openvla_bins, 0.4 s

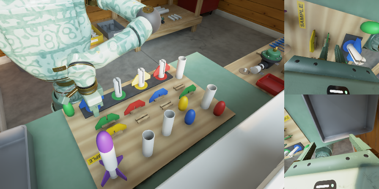R -479 76 439, -1 70 71, -90 30 -31, 110. L -181 64 657, -1 69 73, -56 -61 57, 21. Base. Camera 620, 1 -70 -71

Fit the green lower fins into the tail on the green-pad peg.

128 128 128 128 128 128 255 135 140 128 127 127 127 49 128 128 128
